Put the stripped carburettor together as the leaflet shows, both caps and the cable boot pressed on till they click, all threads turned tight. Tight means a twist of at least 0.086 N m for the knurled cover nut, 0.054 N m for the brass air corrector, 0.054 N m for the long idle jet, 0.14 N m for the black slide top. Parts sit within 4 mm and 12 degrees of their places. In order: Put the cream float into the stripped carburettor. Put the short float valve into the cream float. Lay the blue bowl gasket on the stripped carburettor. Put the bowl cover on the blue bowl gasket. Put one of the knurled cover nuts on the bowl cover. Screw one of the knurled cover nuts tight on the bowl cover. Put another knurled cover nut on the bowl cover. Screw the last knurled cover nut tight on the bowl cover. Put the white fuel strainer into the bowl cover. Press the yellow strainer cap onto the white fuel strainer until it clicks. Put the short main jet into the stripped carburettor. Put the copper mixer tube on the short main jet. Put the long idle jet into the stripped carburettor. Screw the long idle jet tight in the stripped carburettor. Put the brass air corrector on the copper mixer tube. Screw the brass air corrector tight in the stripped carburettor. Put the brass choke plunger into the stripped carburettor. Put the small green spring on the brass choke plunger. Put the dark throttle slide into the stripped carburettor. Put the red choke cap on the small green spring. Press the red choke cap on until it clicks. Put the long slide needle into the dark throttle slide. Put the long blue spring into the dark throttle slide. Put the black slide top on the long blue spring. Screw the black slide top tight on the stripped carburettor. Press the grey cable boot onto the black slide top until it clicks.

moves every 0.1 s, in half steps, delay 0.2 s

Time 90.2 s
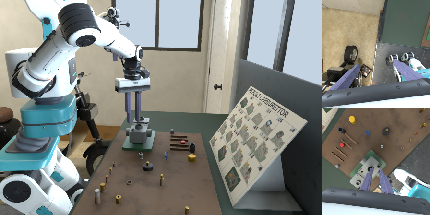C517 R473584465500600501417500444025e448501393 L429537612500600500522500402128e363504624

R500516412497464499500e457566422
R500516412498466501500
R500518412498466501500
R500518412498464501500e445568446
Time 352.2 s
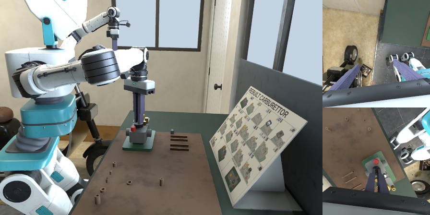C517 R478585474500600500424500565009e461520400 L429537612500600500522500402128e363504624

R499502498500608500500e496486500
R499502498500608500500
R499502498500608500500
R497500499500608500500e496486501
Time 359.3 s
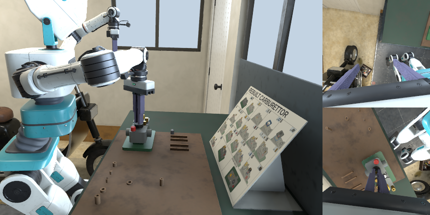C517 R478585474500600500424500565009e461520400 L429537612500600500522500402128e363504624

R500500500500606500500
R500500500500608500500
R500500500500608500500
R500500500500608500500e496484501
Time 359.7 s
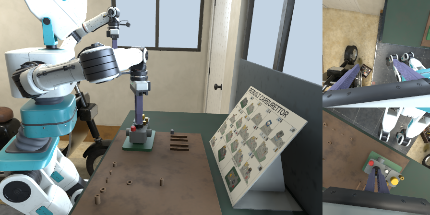C517 R478585474500600500491500600009e460518400 L429537612500600500522500402128e363504624

R500500500501608502500
R500500500501608502500
R500500500500608500500e494482502
R500500500500608500500
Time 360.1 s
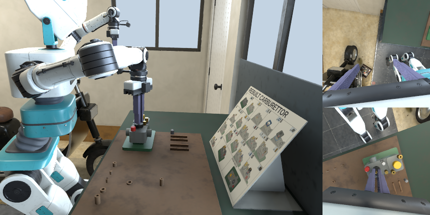C517 R478585474500600500568500574009e460515400 L429537612500600500522500402128e363504624

R500500500500608500500
R500500500500608500500
R500500500500608500500e495482504
R500500500500610500500
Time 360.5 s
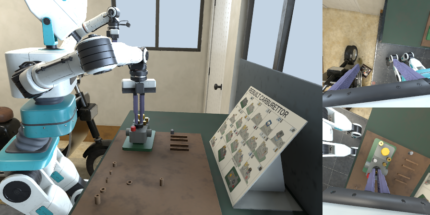C517 R478585474500600500600500499009e459512401 L429537612500600500522500402128e363504624

R500500500500610500500
R500500500500608500500e493482505
R500498500500608500500
R500498500500608500500
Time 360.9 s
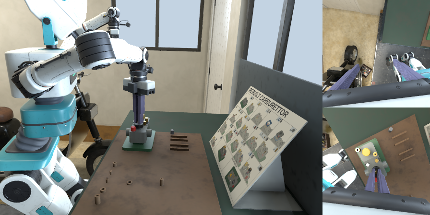C517 R478585473500600500566500425009e457508402 L429537612500600500522500402128e363504624

R500498500500608500500
R500498500500608500500e492476507
R500498500500608500500
R500498500500608500500
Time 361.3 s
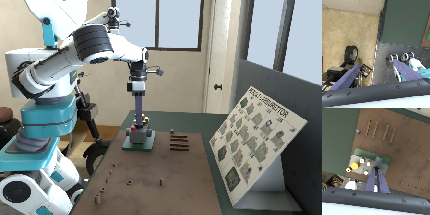C517 R478585473500600500489500401009e456504403 L429537612500600500522500402128e363504624

R500498500500608500500
R500498500500608500500e489474511
R500498500500608500500
R500498500500600500510
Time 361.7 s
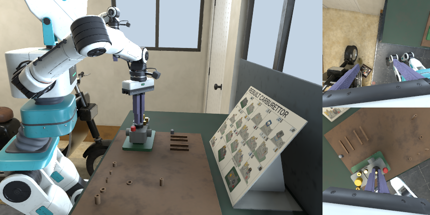C517 R478585473500600500419500441009e454499404 L429537612500600500522500402128e363504624

R500498500500562500506
R500498500500522500500
hold
hold
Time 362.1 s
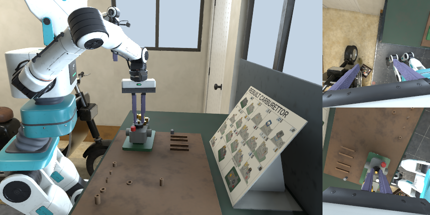C517 R478585474500600500401500487019e453496406 L429537612500600500522500402128e363504624

hold
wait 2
R500500500500454500500
R500500500500406500500e508518493
R500500500500392500500
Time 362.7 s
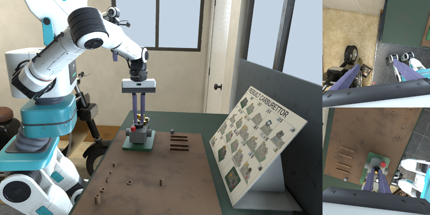C517 R478585473500600500404500472015e453498405 L429537612500600500522500402128e363504624

R500500500500392500500
R500502500500394500500
R500500500500394500500e507516495
R500500500500392500500
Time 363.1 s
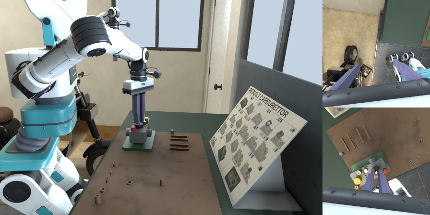C517 R478585473500600500455500410015e455503403 L429537612500600500522500402128e363504624

R500500500500392500500
R500500500500392500500
R502500499500392500500e505514496
R500500500500392500500
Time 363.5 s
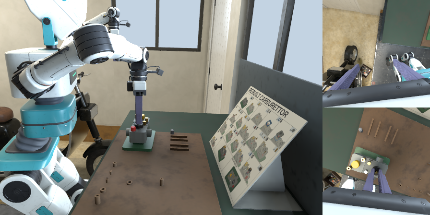C517 R478585473500600500537500407015e457507402 L429537612500600500522500402128e363504624

R500500500502400499500
R500502500500438500500
hold
R498500501500498500500
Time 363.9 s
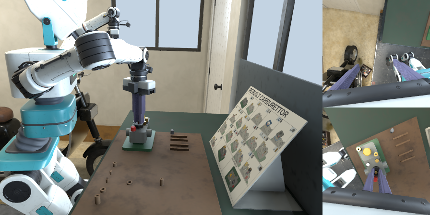C517 R478585473500600500587500451015e458510401 L429537612500600500522500402128e363504624

R500500500500500500485
hold
hold
hold
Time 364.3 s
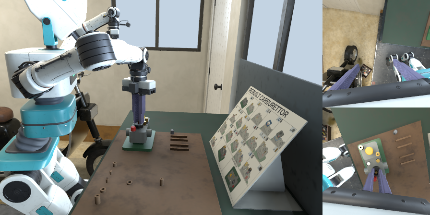C517 R478585473500600500588500452015e458510401 L429537612500600500522500402128e363504624

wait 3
R500500500
hold
hold
R500500500500546500500e496488500
R500500500500594500500
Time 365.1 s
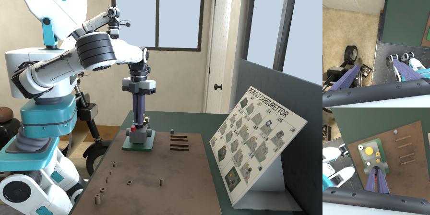C517 R478585473500600500588500452009e458510402 L429537612500600500522500402128e363504624

R500500500500608500500
R500500500500606500500e493480503
R500500500500606500500
R500500500500608500500
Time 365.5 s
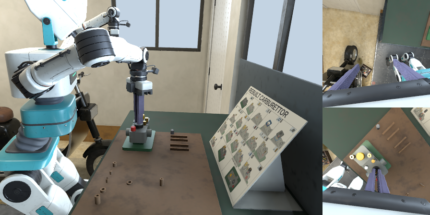C517 R478585474500600500539500408009e457506402 L429537612500600500522500402128e363504624

R500500500500608500500
R500498500500608500500e490476508
R500498500500608500500
R500498500500608500500
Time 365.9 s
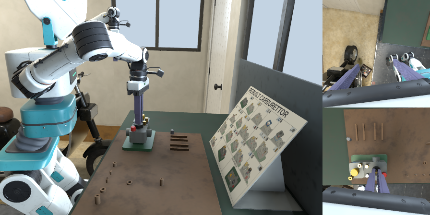C517 R478585474500600500459500409009e455502403 L429537612500600500522500402128e363504624

R500498500500608500500
R500498500500600500535e489474511
R500498500500562500500
hold
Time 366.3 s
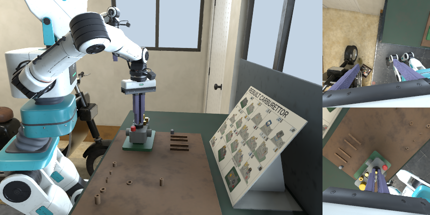C517 R478585473500600500405500469009e453497405 L429537612500600500522500402128e363504624

hold
R500500500500500500500
hold
hold
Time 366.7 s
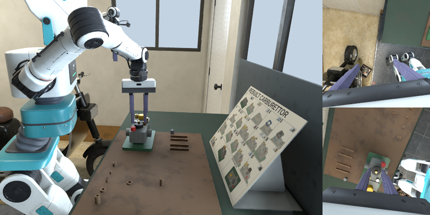C517 R478585474500600500401500486044e453496406 L429537612500600500522500402128e363504624

hold
R499500498500454500500
R500500500500408500500
R500500500500394500500
R500500500500394500500e509518495
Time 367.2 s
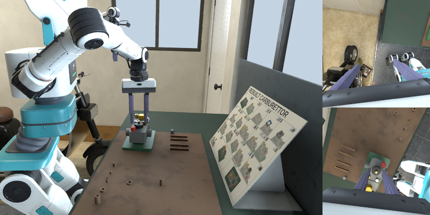C517 R478585473500600500407500462044e454499404 L429537612500600500522500402128e363504624

R500500500500394500500
R500500500499394498500
R502502499499392498500
R500500500500392500500e507520495
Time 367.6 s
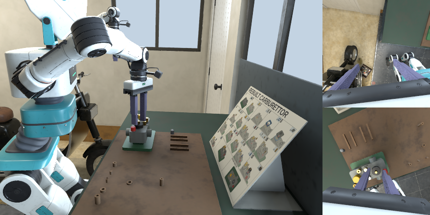C517 R478585473500600500464500407044e456504403 L429537612500600500522500402128e363504624

R500500500500394500500
R500500500500394500500e505514496
R500500500500394500500
R500500500500394500500
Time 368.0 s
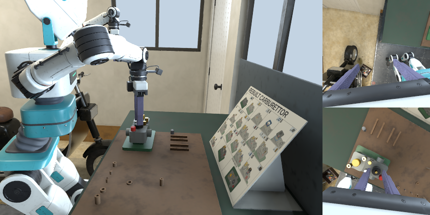C517 R478585473500600500545500411044e457508402 L429537612500600500522500402128e363504624

R500500500500394500500
R500502500500400500500e504512499
R500512500500438500500
R500518500
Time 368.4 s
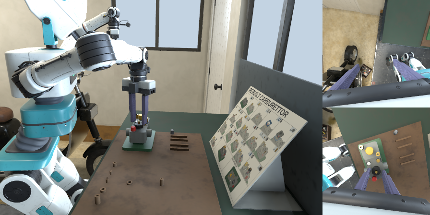C517 R478585473500600500596500471044e458511401 L429537612500600500522500402128e363504624

R500514500
R500504500500500500500
hold
R500500500500500500460
